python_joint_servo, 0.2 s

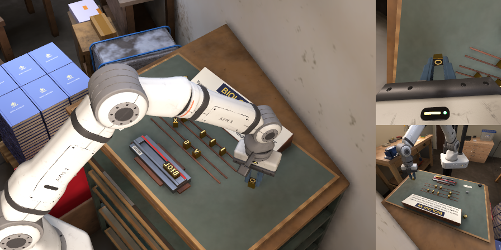R joints 45 37 90 0 53 -46, 474 -420 90, 1 0 -100, -1 100 0, 19. Torso joints 485. Camera -234 -567 1092, 60 29 -75, 44 -90 0
arm.servo_j([0.794, 0.638, 1.573, 0.004, 0.922, -0.802])
arm.gripper.move(0.019)
torso.move(0.485)

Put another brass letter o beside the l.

arm.servo_j([0.714, 0.528, 1.764, 0.007, 0.841, -1.056])
arm.gripper.move(0.000)
